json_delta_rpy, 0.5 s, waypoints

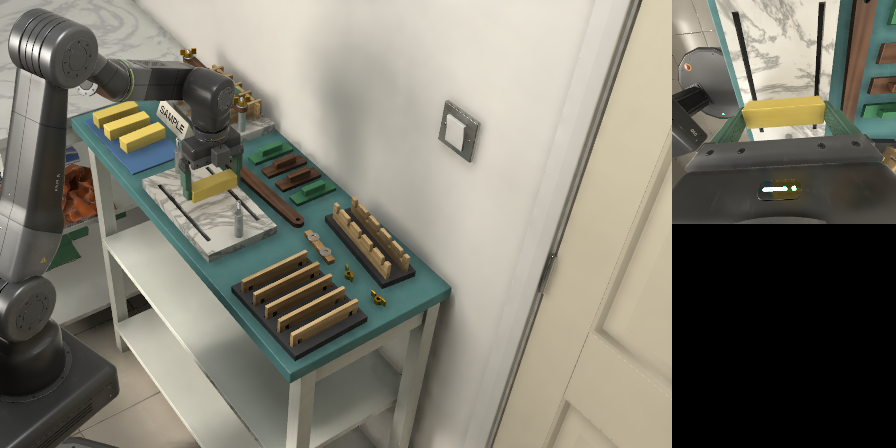R 545 -18 89, 0 1 -100, 96 -28 -1, 104. Base. Camera -471 -981 1234, 63 40 -66, 59 -80 7

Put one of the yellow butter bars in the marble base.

{"arm": {"position": {"x": -10.2, "y": -41.2, "z": -22.4}, "rotation": {"roll": -0.2, "pitch": -0.3, "yaw": 0.0}, "grip": 0.90}, "base": {"forward": 0.1, "left": 0.1, "turn_left": 0.0}}
